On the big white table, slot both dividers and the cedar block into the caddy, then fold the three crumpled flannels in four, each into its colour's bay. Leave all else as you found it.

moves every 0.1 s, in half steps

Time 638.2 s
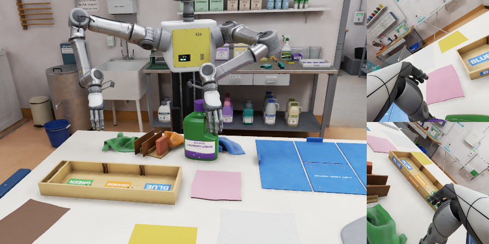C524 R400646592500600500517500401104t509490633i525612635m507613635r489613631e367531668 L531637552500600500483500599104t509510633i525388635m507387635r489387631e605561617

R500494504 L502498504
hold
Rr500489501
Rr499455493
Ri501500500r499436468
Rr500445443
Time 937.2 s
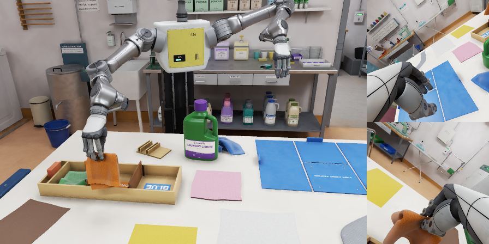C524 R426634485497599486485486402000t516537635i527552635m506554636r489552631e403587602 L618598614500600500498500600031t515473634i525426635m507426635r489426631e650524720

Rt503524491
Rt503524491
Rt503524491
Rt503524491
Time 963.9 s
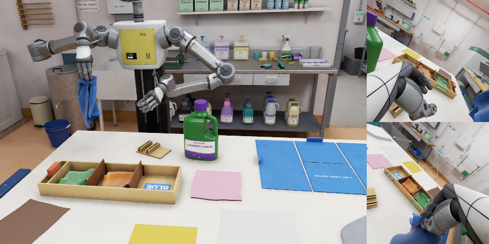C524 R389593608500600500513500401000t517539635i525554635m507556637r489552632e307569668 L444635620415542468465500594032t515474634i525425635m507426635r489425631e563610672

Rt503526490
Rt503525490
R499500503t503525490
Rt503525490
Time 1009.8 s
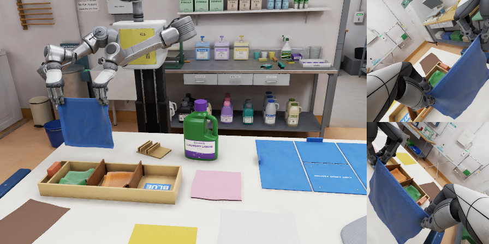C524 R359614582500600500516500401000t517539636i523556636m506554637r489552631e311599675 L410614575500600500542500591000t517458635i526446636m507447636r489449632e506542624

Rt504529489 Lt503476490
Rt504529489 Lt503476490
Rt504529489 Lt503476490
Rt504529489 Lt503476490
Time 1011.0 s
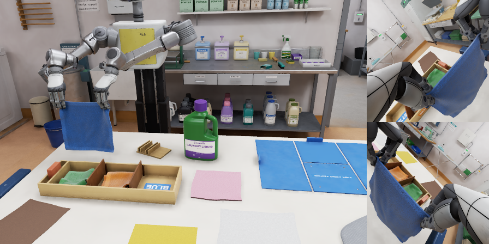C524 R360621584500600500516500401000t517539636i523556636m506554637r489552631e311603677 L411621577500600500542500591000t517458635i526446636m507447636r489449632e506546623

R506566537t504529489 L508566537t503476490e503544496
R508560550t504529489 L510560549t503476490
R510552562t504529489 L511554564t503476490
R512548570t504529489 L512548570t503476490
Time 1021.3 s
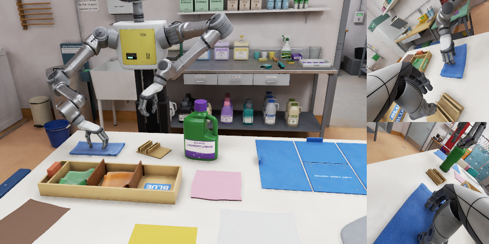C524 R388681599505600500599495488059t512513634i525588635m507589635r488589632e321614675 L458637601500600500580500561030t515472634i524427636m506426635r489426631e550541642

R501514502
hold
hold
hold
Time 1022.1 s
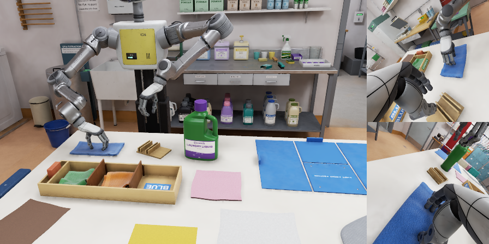C524 R388683599505600499599495489052t513516634i525584635m507585635r488584632e322614675 L458637601500600500580500561030t515472634i524427636m506426635r489426631e550541642

Ri500495500m500495500r500495500
Rt501504500i500495500m500495500r500494500
Rt501505500i500495500m500495500r500494500
Ri500495500m500495500r500494500
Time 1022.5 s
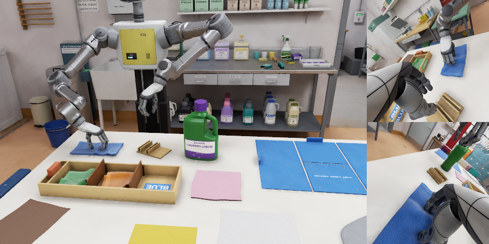C524 R389683599505600499599495489047t513517634i525580635m507580635r489579632e322614675 L458637601500600500580500561030t515472634i524427636m506426635r489426631e550541642

Rt501505500i500495500m500495500r500494500
Rt501505500i500495500m500495500r500494500
Rt501506500i500495500m500495500r500494500
Rt501506500i500495500m500495500r500494500
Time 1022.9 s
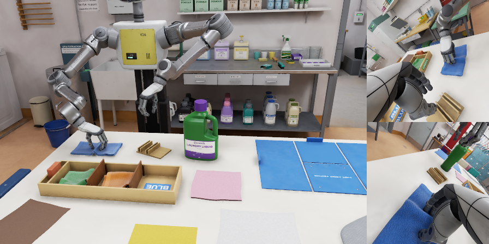C524 R389683599505600499599495489037t514520634i525573635m507573635r489570632e322614675 L458637601500600500580500561030t515472634i524427636m506426635r489426631e550541642

Rt501506500i500495500m500495500r500494500
Rt501506500i500495500m500495500r500494500
Rt501507500i500495500m500495500r500494500
Rt501507500i500494500m500495500r500494499
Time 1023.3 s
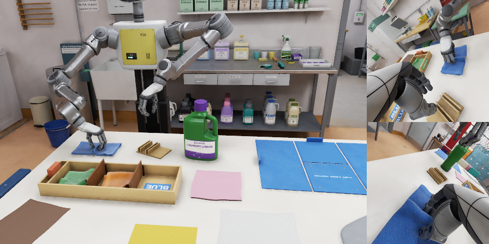C524 R389683599505600499599495489026t514525635i525567636m507567635r489563632e322614675 L458637601500600500580500561030t515472634i524427636m506426635r489426631e550541642

Rt501507500i500494500m500495500r500494499
Rt501507500i500494500m500495500r500494500
Rt501507500i500494500m500495500r500495500
Rt501508500i500494500m500495500r500495500
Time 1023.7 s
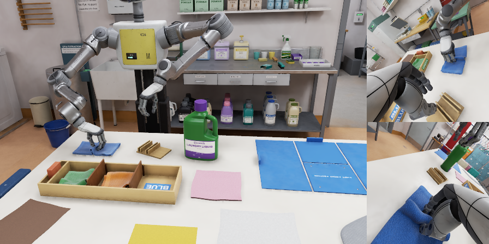C524 R389683599505600499599495489015t515530635i525561636m507562635r489556632e322614675 L458637601500600500580500561030t515472634i524427636m506426635r489426631e550541642

Rt501509499i499493499m500495500r500495500
Rt501504499i499493499m500495500
Ri499493499m500494500
Rm500494500
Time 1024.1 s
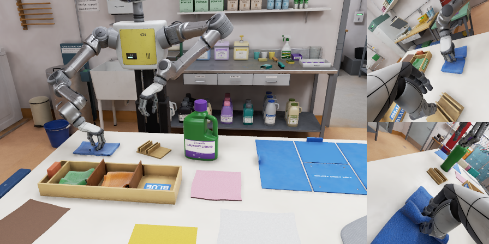C524 R389683599505600499599495489010t515531635i525556636m507557636r489552632e322614675 L458637601500600500580500561030t515472634i524427636m506426635r489426631e550541642

Rt501506499i500497499m500495499
Rt502514497i499496498m499497498
Rt503521495i498492497m499496497
Rt503526493i497490496m499494497
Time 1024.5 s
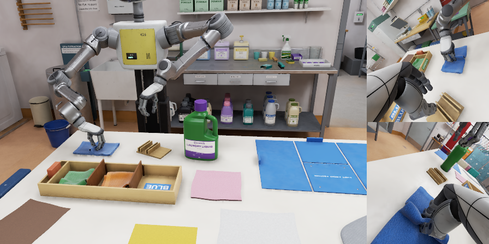C524 R389683599505600499599495489007t515531635i525553635m506556636r489552632e322614675 L458637601500600500580500561030t515472634i524427636m506426635r489426631e550541642

Rt503525493m500494497
Rt503524493
Rt503524493i498489496m500493497
Rt503524493
Rt503524493
Rt503524493
R498498505t503528491i496487495m499492496 L501498502
R498482505t503528491 L504496503
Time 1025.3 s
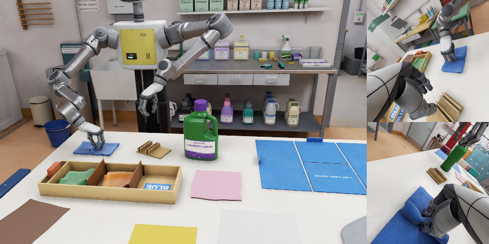C524 R389682599505600499599495489005t516533635i526553635m507556636r489552632e322614675 L459637601500600500580500561030t515472634i524427636m506426635r489426631e550541642

R499454503t503528491m499491496 L506492503500498500500
R499422503t503528491 L509488504500496500500
R499400503t503528491i494488495 L514486504500496500500
R497390504500502500500t503529491e474448489 L518484504500494500500
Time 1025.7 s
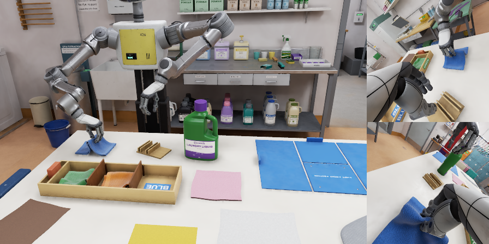C524 R388669599505600499599495489004t516533635i527552635m507556636r489552632e317609675 L460636601500600500578500562030t515472634i524427636m506426635r489426631e552540644

R494396501500508500500t503529490e473448492 L518484504500494500500
R484412499500514500500t503528490i496486494m498490495 L519482501500494500500
R470430495499522498500t503528490 L520482503500494500500
R460446492499530498500t503528490 L522480502500492500500
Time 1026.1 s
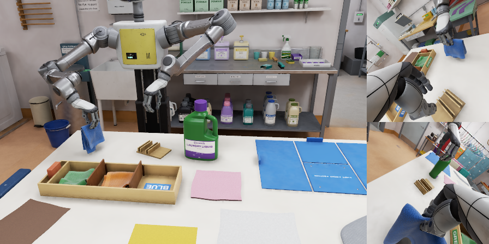C524 R385650598505600498598495479004t516534636i522554636m506555636r489552632e311600675 L464632601500600501576500566030t515472634i524427636m506426635r489426631e555537647

R453456493499536498500t503528490 L522480504500492500500
R453460493499540498500t503528490 L522478504500492500500
R453462493497540499500t503528490 L522478504499492498500
R451464492497540499500t503528490 L523478501499492498500
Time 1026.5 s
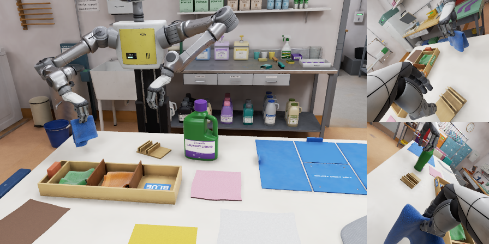C524 R376642596505600496589494454004t516534636i521554636m506555636r489552632e304596682 L469628601500600500572500570030t515472634i524427636m506426635r489426631e558535651

R448466491497538499500t503528490 L524480503500492500500
R445470490497538499500t503528490 L524478503500494500500
R442476488497540499500t503528490 L524478503500492500500
R435482489498540501500t503528490 L524476503500492500500
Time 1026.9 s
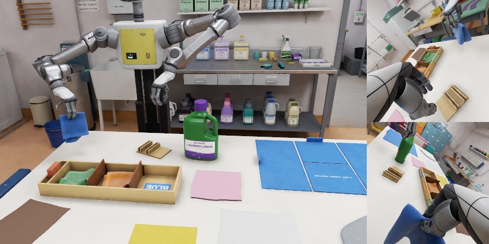C524 R364636593504600493572492431004t516534636i521554636m506555636r489552632e298594689 L474624601500600500568500574030t515472634i524427636m506426635r489426631e562532656

R430486487498540501500t503528490 L524478503500492500500e507480517
R426490485497538499500t503528490 L524476503500492500500
R424494484497538499500t503528490 L527476504500492500500
R420496486498540501500t503528490 L527476504500492500500
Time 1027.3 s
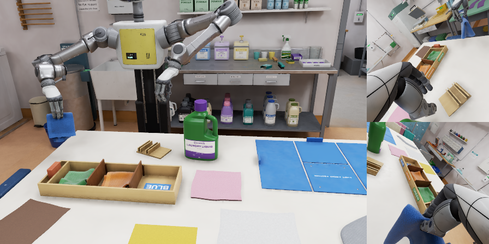C524 R349634590503600491551491414004t516534636i521554636m506555636r489552632e295594694 L479619602499600500563500578030t515472634i524427636m506426635r489426631e564528661

R420498486498540501500t503528490 L527476504499492498500
R419498484498540501500t503528490 L527476504499490498500
R419498484498540501500t503528490 L526476502500490500500
R419498484497540499500t503528490 L526476502500492500500
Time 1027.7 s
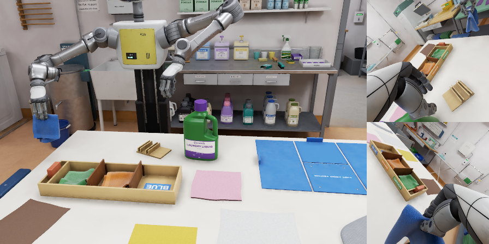C524 R332634586500600490525490404004t516534636i521554636m506555636r489552632e294595698 L485614602500600500558500582030t515472634i524427636m506426635r489426631e568526667

R419500484496538500500t503528490 L526476502502492499500
R418500482496538502500t503528490 L527476504502492499500
R418498482498540501500t503528490 L527476504500492500500
R421498483498540501500t503528490 L527476504500492500500
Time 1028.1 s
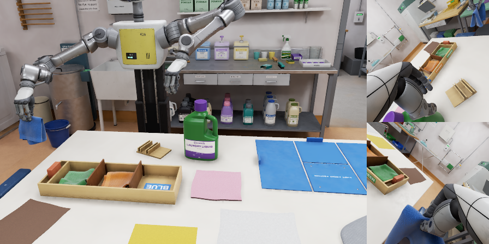C524 R317634583498599489501489401004t516534636i521554636m506555636r489552632e294597699 L489610602500600500554500584030t515472634i524427636m506426635r489426631e570524672

R421498483498540501500t503528490 L529476503500490500500
R421498483498540501500t503528490 L529476503500490500500e511500521
R421498483498540501500t503528490 L526476502500492500500e509504518
R421498483496540502500t503528490 L526476502499492498500
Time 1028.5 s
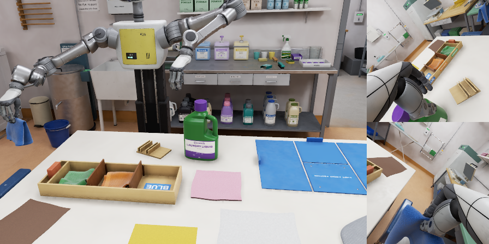C524 R298634578495599489469488406004t516534636i521554636m506555636r489552632e296598696 L496605602499600500548500588030t515472634i524427636m506426635r489426631e573524678

R420498481496540502500t503528490 L527476504499492498500
R421498483498540501500t503528490 L527476504500492500500
R424498484498538501500t503528490 L527476504500492500500
R425496483498536501500t503528490e521490458 L526476502500492500500
